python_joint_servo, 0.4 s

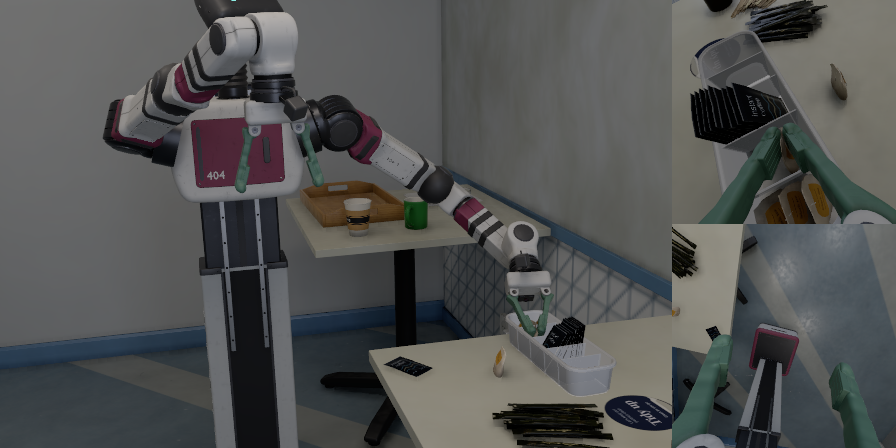R joints 108 2 15 -156 115 -154, 526 38 430, 0 0 -100, 0 -100 0, 100. L joints -21 55 60 -46 39 -96, 331 544 56, 73 -16 -67, -21 -98 0, 1. Torso joints 767. Camera 1621 -69 640, -95 17 -25, 18 98 -4
right.servo_j([1.878, 0.038, 0.259, -2.731, 2.014, -2.689])
right.gripper.move(0.100)
left.servo_j([-0.371, 0.953, 1.039, -0.798, 0.678, -1.676])
left.gripper.move(0.001)
torso.move(0.767)

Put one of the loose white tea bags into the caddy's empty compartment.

left.servo_j([-0.372, 0.954, 1.041, -0.797, 0.677, -1.675])
left.gripper.move(0.018)
